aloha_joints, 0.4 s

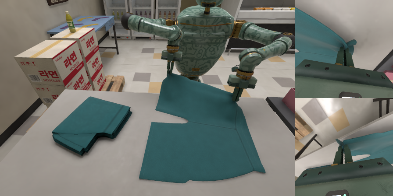R joints 132 56 -113 132 -117 96 -119, 434 -230 944, 19 -4 -98, 27 96 1, 6. L joints 106 25 -95 86 112 -96 81, 607 109 892, 20 -2 -98, 16 99 1, 4. Torso joints 224. Base. Camera 1211 -300 1387, -76 -7 -65, -8 100 -2
[1.850, 0.442, -1.655, 1.500, 1.951, -1.669, 1.415, 0.04, 2.311, 0.972, -1.965, 2.312, -2.048, 1.677, -2.080, 0.06, 0.224, 0.000, 0.000, 0.000]

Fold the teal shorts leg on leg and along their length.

[1.886, 0.490, -1.667, 1.620, 2.037, -1.716, 1.463, 0.01, 2.349, 0.989, -1.912, 2.399, -1.967, 1.745, -2.017, 0.04, 0.224, 0.000, 0.000, 0.000]
